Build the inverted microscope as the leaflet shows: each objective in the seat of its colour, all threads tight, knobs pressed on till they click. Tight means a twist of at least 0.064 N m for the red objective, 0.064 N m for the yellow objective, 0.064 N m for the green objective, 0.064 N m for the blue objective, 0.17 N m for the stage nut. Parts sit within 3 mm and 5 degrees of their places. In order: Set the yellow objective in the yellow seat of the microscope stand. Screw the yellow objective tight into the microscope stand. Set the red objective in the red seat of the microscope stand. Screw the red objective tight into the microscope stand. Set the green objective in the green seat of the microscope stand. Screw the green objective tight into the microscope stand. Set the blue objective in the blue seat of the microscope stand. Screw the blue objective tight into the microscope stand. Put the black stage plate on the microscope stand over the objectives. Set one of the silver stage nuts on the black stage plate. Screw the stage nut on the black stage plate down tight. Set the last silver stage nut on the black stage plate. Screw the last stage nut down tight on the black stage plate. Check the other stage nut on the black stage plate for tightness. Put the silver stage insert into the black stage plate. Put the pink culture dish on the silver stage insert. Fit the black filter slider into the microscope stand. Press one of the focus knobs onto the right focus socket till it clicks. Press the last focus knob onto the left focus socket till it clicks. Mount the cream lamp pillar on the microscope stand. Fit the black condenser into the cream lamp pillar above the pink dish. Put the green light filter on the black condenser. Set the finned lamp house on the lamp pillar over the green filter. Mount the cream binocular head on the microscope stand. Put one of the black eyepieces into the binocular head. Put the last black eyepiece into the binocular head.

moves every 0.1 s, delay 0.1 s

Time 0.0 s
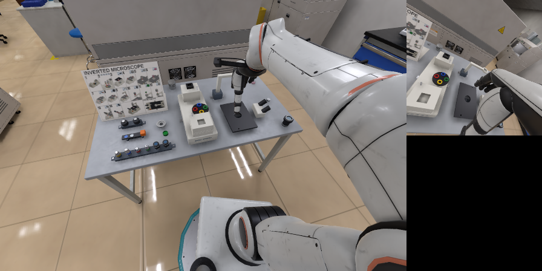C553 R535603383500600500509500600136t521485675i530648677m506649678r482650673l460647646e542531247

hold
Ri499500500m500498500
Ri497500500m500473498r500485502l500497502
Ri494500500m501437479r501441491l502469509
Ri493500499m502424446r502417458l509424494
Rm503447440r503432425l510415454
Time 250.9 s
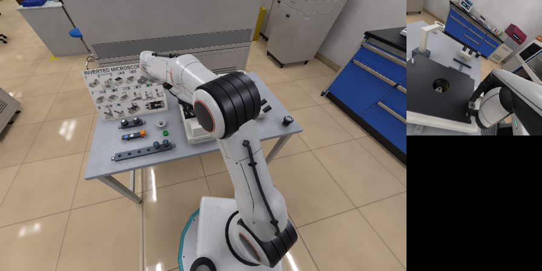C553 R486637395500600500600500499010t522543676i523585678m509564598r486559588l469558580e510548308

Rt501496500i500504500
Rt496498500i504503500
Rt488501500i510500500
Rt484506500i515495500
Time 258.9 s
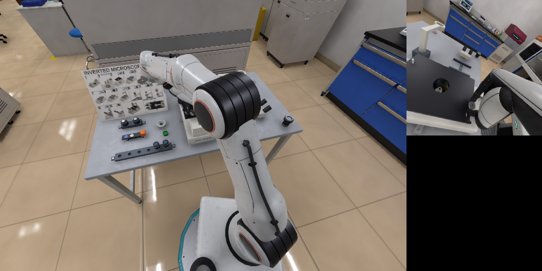C553 R486637395500600500600500499014t522541676i523588678m510564598r486559588l469558580e510548308

Rt487503500i513497500
Rt484507500i515493500
Rt489509500i510492500
Rt496508500i503493500
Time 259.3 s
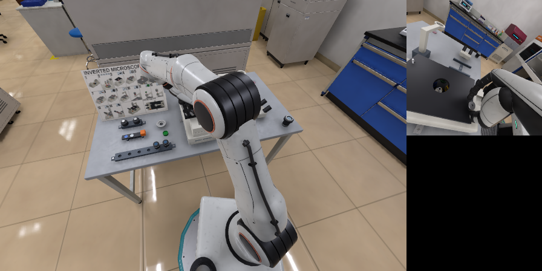C553 R486637395500600500600500499006t505546676i540583678m509564598r486559588l469558580e510548308

Rt503507499i498493499
Rt505507500i495493499
Rt506504500i496496499
Rt506503500i497497499
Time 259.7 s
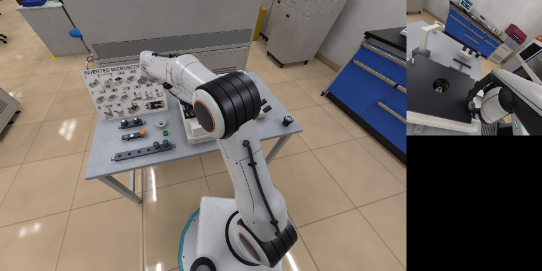C553 R486637395500600500600500499000t506551676i537578678m509564598r486559588l469558580e510548308

Rt507502499i496498498
Rt508502499i495499498
Rt510502499i494499499
Rt510502499i493498499
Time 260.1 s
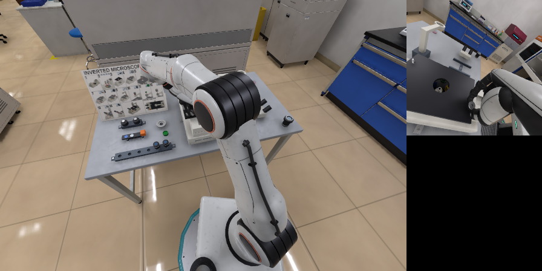C553 R486637395500600500600500499004t511547676i532582678m509564598r486559588l469558580e510548308

Rt511503499i493497499
Rt510504498i494496498
Rt509506498i496495498
Rt504500500i497501500
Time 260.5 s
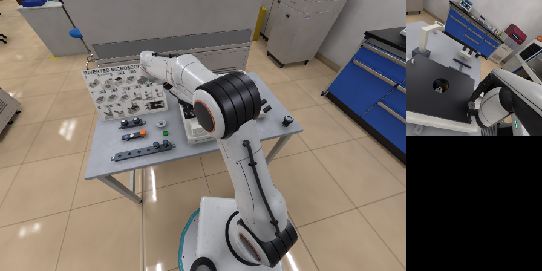C553 R486637395500600500600500499009t521544676i524585678m509564598r486559588l469558580e510548308

Rt502497500i499503500
Rt501496500i500504500
Rt496497500i504503500
Rt489501500i510500500
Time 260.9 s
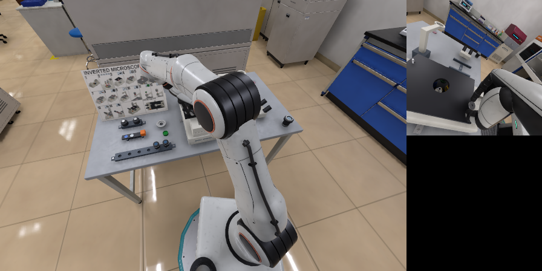C553 R486637395500600500600500499015t522540676i524589678m509564598r486559588l469558580e510548308

Rt484506500i515495500
Rt486509500i514492500
Rt493508499i506492499
Rt500507500i499493499
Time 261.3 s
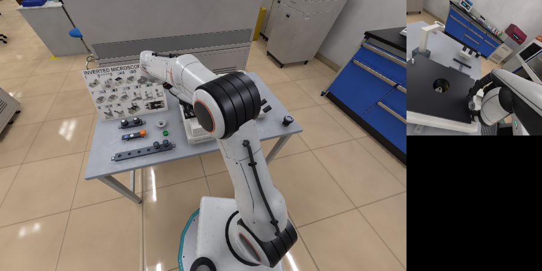C553 R486637395500600500600500499003t504548676i541581678m509564598r486559588l469558580e510548308

Rt505507499i496493498
Rt506505500i496495499
Rt506504499
Rt506502500i496498499
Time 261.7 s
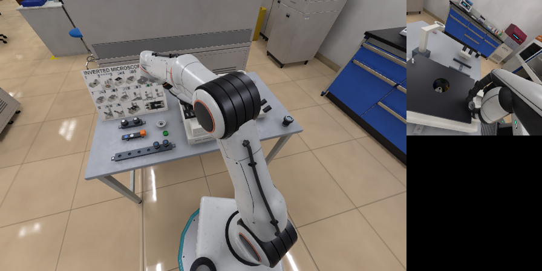C553 R486637395500600500600500499000t506550676i537578678m509564598r486559588l469558580e510548308

Rt508502500i496498499
Rt509501499i494499498
Rt510502499i493498499
Rt511503498i493498498
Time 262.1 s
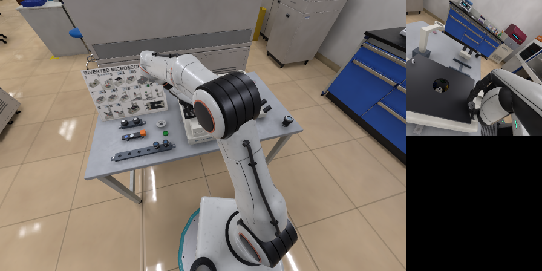C553 R486637395500600500600500499005t512546676i531583678m509564598r486559588l469558580e510548308

Rt511504499i494497499
Rt510505498i495496498
Rt506500500i496500500
Rt503498500i498502500
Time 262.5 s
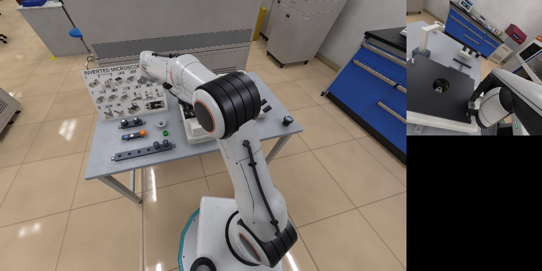C553 R486637395500600500600500499009t521544676i524585678m509564598r486559588l469558580e510548308

Rt501496500i499504500
Rt498497500i502503500
Rt492499500i508501500
Rt486504500i514497500
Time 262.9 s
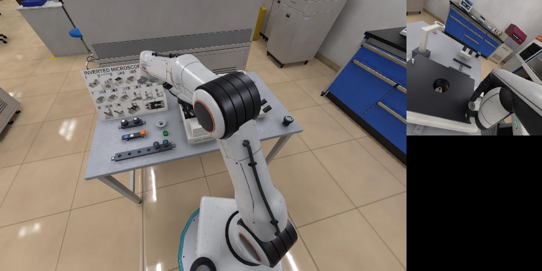C553 R486637395500600500600500499015t519540676i526589678m509564598r486559588l469558580e510548308

Rt485508500i515493500
Rt490509499i509492499
Rt498508499i502493499
Rt503507500i496493499
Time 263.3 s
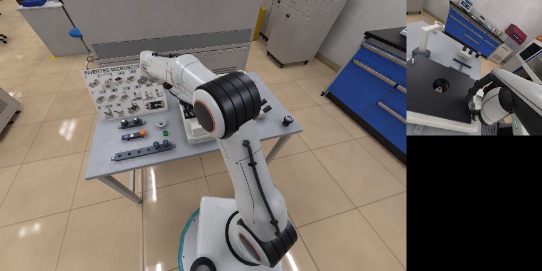C553 R486637395500600500600500499001t505549676i540580678m509564598r486559588l469558580e510548308

Rt505506500i495493499
Rt506504500i497496499
Ri497497499
Rt507502499i496498498
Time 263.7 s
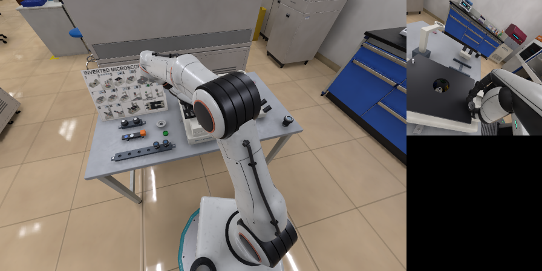C553 R486637395500600500600500499000t507550676i537578678m509564598r486559588l469558580e510548308

Rt509502499i495499498
Rt510502499i493499498
Rt511502499i493498499
Rt511503499i493497499
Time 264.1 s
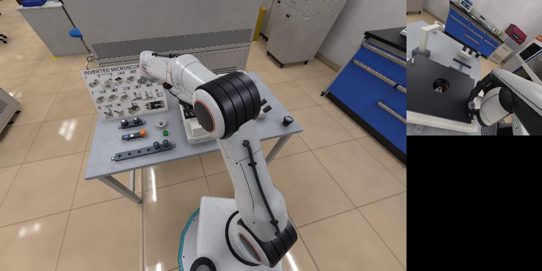C553 R486637395500600500600500499006t514546676i529584678m509564598r486559588l469558580e510548308

Rt510504499i494496499
hold
Rt504499499i498501499
Rt502496499i499504499
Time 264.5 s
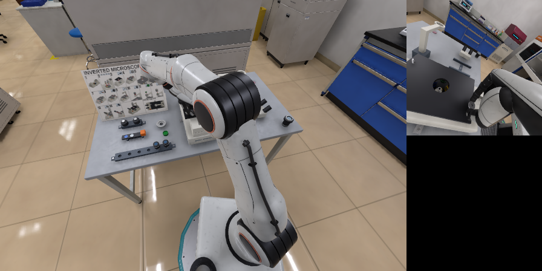C553 R486637395500600500600500499010t522543677i523585678m509564598r486559588l469558580e510548308

Rt500496500i500504500
Rt495498500i505502500
Rt488502500i512498500
Rt484507500i515494500
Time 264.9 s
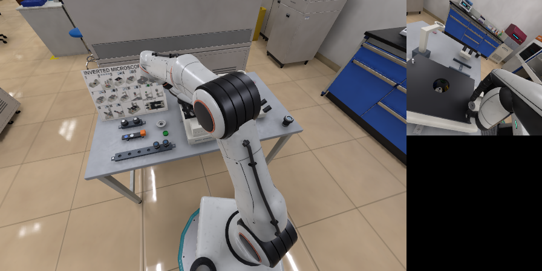C553 R486637395500600500600500499014t516540676i529588678m509564598r486559588l469558580e510548308

Rt486508500i512493500
Rt495508500i505493500
Rt502508499i499493499
Rt506507500i496493499
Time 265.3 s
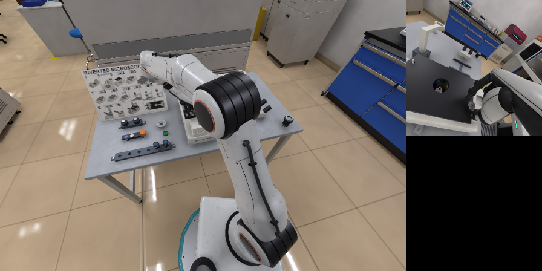C553 R486637395500600500600500499000t505550676i540579678m509564598r486559588l469558580e510548308

Rt506505500i496495499
Rt506503500
Rt507503499i496498498
Rt508502499i495499498
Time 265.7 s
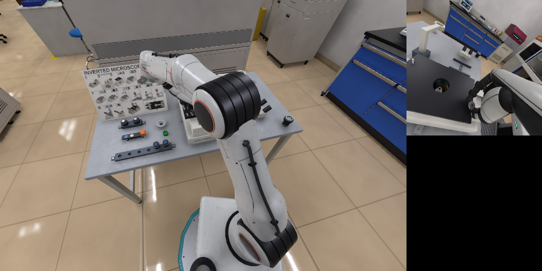C553 R486637395500600500600500499000t507550676i537578678m509564598r486559588l469558580e510548308

Rt509502499i493499499
R501499499t510502499i493498499
Rt511503499i493497499
Rt510504498i494496498
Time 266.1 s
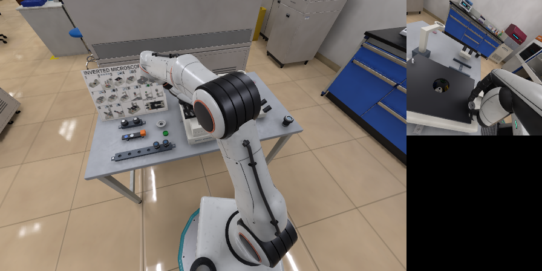C553 R486637395500600500600500499007t515545677i528584678m509564598r486559588l469558580e510548308

Rt509505498i495496498
Rt505500500i497500500
Rt503498500i499503500
Rt501496500i499504500
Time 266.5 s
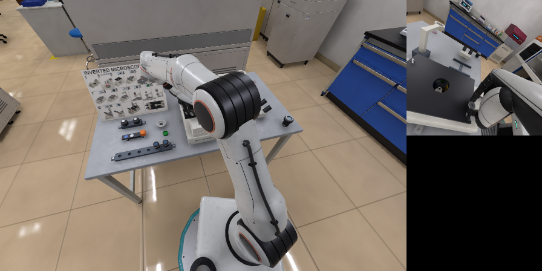C553 R486637395500600500600500499011t522542676i523586678m509564598r486559588l469558580e510548308

Rt497497500i503503500
Rt490500500i509500500
Rt485505500i514496500
Rt485508500i514493500
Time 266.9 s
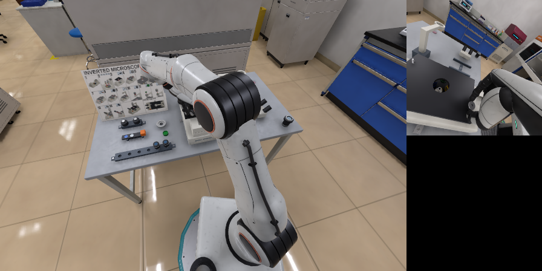C553 R486637395500600500600500499012t512542676i532587678m509564598r486559588l469558580e510548308

Rt492508499i508493499
Rt499508500i501493499
Rt504507500i496493499
Rt505507500i495493499
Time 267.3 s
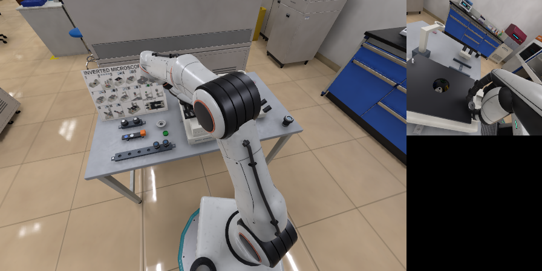C553 R486637395500600500600500499000t505550676i538578678m509564598r486559588l469558580e510548308

Rt506504499i497496499
Rt507503499i497497498
Rt508502499i496498498
Rt509502499i494499498
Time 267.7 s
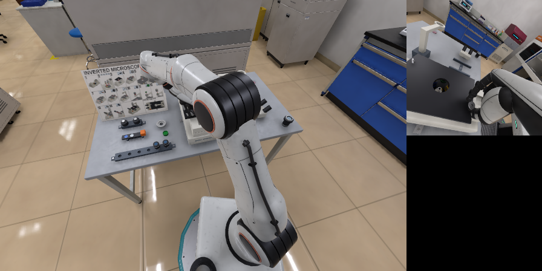C553 R486637395500600500600500499001t507549676i536579678m509564598r486559588l469558580e510548308

Rt510502499i493498499
Rt511502499i493498499
Rt511503499i494497499
Rt510505499i495496498
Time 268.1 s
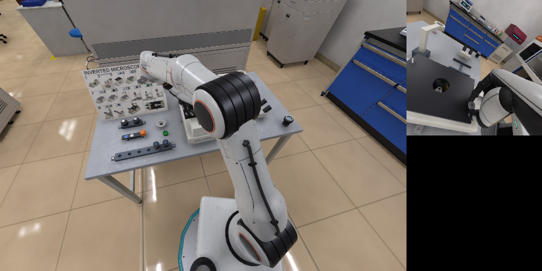C553 R486637395500600500600500499008t515545676i528584678m509564598r486559588l469558580e510548308

Ri496495498
Rt503499500i497502500
Rt502496500i499504500
Rt500496500i502504500
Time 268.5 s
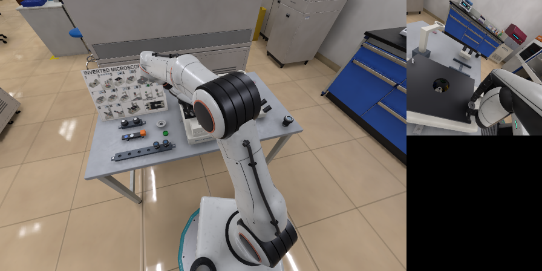C553 R486637395500600500600500499012t522542677i522587678m509564598r486559588l469558580e510548308

Rt494498500i507502500
Rt487503500i513497500
Rt484507500i515493500
Rt488509499i510492499
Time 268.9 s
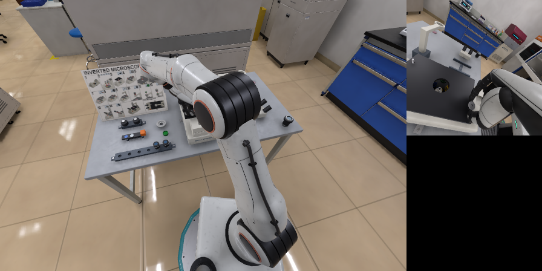C553 R486637395500600500600500499010t509543677i536585678m509564598r486559588l469558580e510548308

Rt496508499i503493499
Rt502507499i497493499
Rt505507500i495493499
Rt506504500i497496499
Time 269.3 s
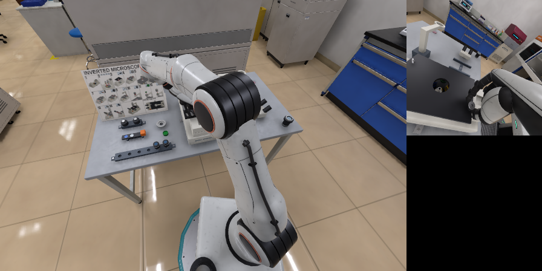C553 R486637395500600500600500499000t506551676i538578678m509564598r486559588l469558580e510548308

Rt506503500i497497499
Rt507502500i496498499
Rt508502499i495499499
Rt510502499i494499499
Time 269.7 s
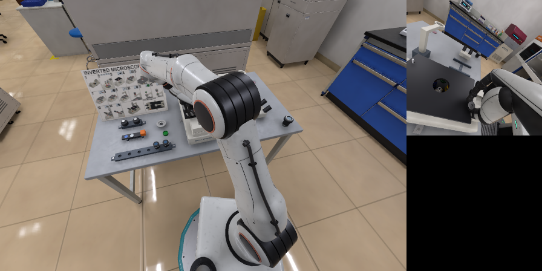C553 R486637395500600500600500499001t508549677i535580678m509564598r486559588l469558580e510548308

Rt511502498i493498498
Rt511503499i493497498
Rt510504499i494496498
Rt508505499i495495499
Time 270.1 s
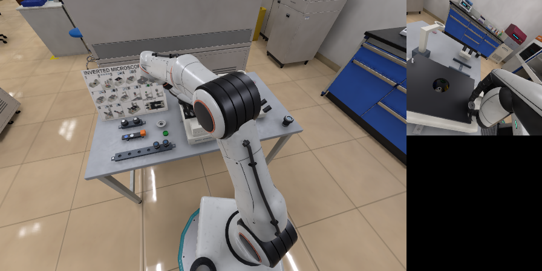C553 R486637395500600500600500499009t518544677i525585678m509564598r486559588l469558580e510548308

Rt504500500i497500500
Rt503497500i499503500
Rt501496499i500504499
Rt496497499i504503499
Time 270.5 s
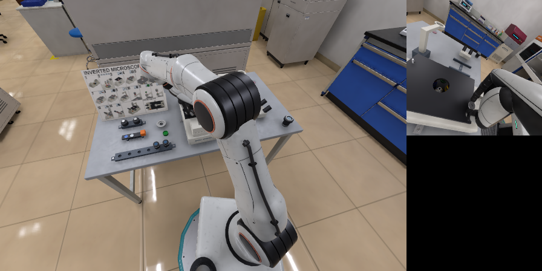C553 R486637395500600500600500499012t522542677i522587678m509564598r486559588l469558580e510548308

Rt489501500i511500500
Rt484506500i515495500
Rt486509500i513492500
Rt493508500i506492500
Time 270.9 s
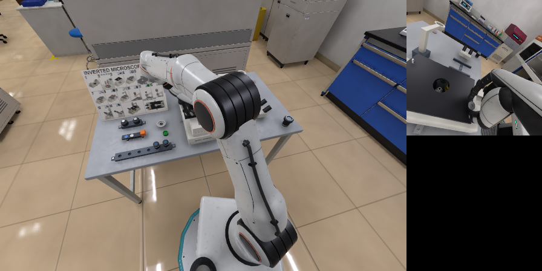C553 R486637395500600500600500499009t508544676i536585678m509564598r486559588l469558580e510548308

Rt501507500i500493500
Rt505507500i496493499
Rt506505500i496495499
hold
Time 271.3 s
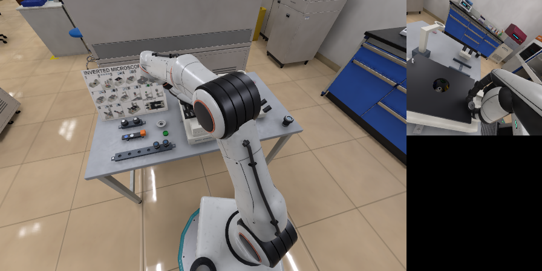C553 R486637395500600500600500499000t506551677i538578678m509564598r486559588l469558580e510548308

Rt506503499i496498498
Rt508502499i495498498
Rt510501499i494499498
R501499499t510502499i493498499
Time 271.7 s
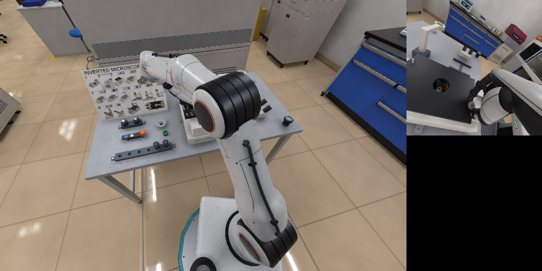C553 R486637395500600500600500499002t509548676i534581678m509564598r486559588l469558580e510548308

Rt511503499i493497499
Rt510504499i493496499
Rt509505498i495495498
Rt506500499i497500499
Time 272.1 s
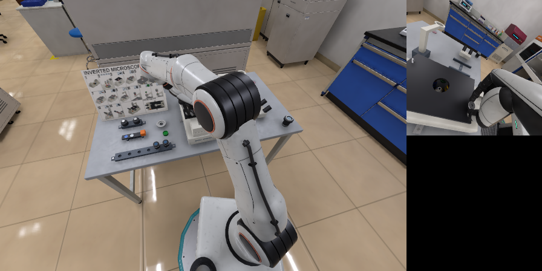C553 R486637395500600500600500499009t519544677i524585679m509564598r486559588l469558580e510548308

Rt504498499i499502499
Rt502496500i500504500
Rt498497500i502503500
Rt491499500i507501500
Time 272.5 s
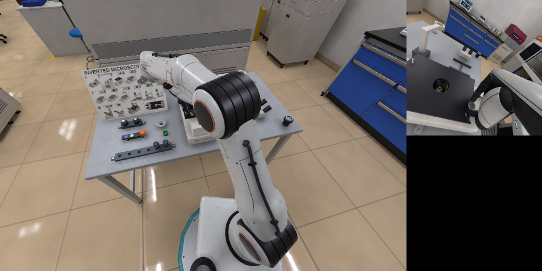C553 R486637395500600500600500499014t522540676i524588678m509564598r486559588l469558580e510548308

Rt485504500i513497500
Rt484508500i514493500
Rt490509500i509492500
Rt498508500i502493499
